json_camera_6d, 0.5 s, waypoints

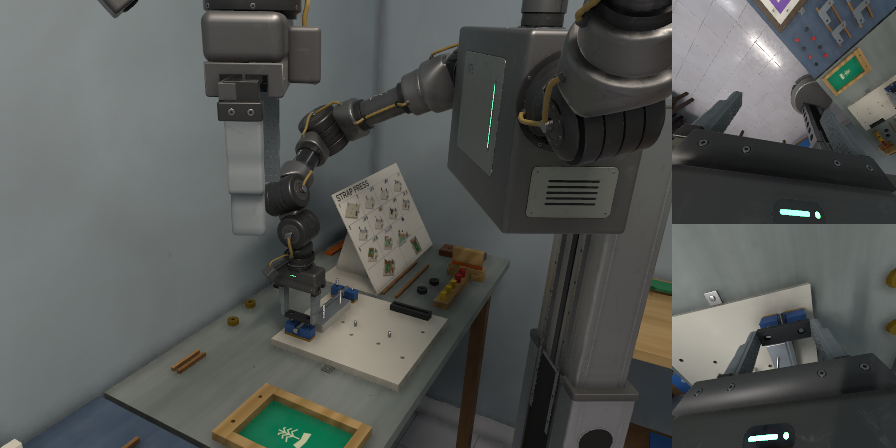R -83 205 1218, -2 93 36, -87 -19 46, 69. L -57 -27 394, -2 93 36, -2 -36 93, 110. Base. Camera 703, 2 -93 -36
{"right": {"position": [-0.083, 0.205, 1.218], "rotation": [-0.500, 0.302, -0.812, -0.866, -0.194, 0.461], "gripper": 0.069}, "left": {"position": [-0.057, -0.027, 0.394], "rotation": [-1.000, -0.008, -0.026, -0.021, -0.357, 0.934], "gripper": 0.110}, "base": [0.000, 0.000, 0.000]}

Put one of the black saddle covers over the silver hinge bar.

{"right": {"position": [-0.083, 0.215, 1.222], "rotation": [-0.500, 0.299, -0.813, -0.866, -0.192, 0.461], "gripper": 0.059}, "left": {"position": [-0.056, -0.026, 0.394], "rotation": [-1.000, -0.007, -0.026, -0.021, -0.357, 0.934], "gripper": 0.110}, "base": [0.000, 0.000, 0.000]}
